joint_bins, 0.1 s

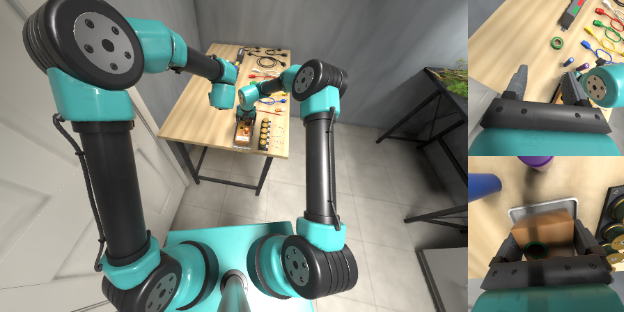R joints -1 57 77 149 -44 37, 719 -130 811, 10 -2 -100, -24 -97 0, 84. L joints -27 39 98 84 -38 105, 668 12 1016, 79 9 -60, 12 -99 1, 60. Camera 40 -6 1488, 54 -4 -84, -8 -100 0

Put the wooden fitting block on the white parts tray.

127 125 128 130 125 127 228 128 128 128 128 128 128 164
